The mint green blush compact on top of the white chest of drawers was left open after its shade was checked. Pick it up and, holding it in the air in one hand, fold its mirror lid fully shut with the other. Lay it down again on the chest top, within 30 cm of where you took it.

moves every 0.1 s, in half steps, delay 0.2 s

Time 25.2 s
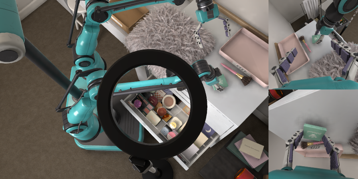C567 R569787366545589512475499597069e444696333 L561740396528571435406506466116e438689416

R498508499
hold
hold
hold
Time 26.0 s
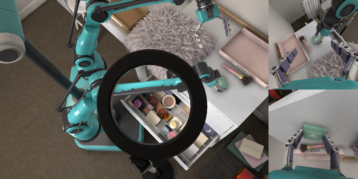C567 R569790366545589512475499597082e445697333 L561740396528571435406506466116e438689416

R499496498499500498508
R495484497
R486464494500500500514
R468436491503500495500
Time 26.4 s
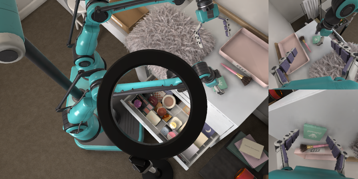C567 R569790366545589512475500597097e444697333 L561740396528571435406506466116e438689416

R445410483504500486509
R423394480508500477500
R404392475508500470500
R404406473508500470500
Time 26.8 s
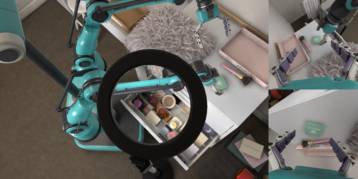C567 R563779364549586513475499597116e434690330 L561740396527571435406505466116e438689416

R415426476507500475500
R438450481505500482500
R463470488
hold
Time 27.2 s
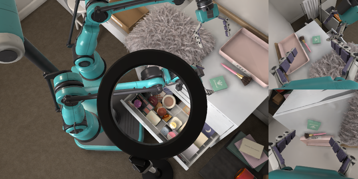C567 R550766361561578516475499597116e415681325 L561740396528571435406506466116e438689416

hold
hold
hold
hold
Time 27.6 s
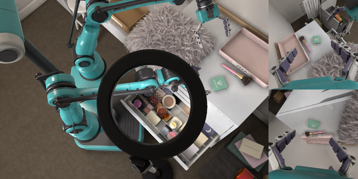C567 R548765360562576517475499597116e412680324 L561740396528571435406505466116e438689416

hold
hold
hold
hold
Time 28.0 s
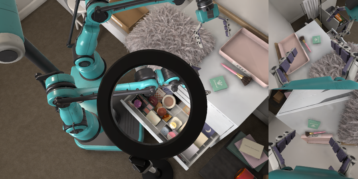C567 R548765360562576517475499597116e412680324 L561740396528571435406506466116e438689416

hold
hold
hold
hold
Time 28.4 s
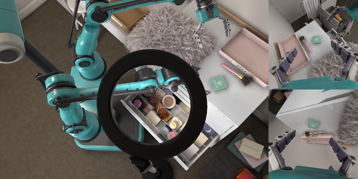C567 R548765360562576517475499597116e412680324 L561740396528571435406506466116e438689416

done
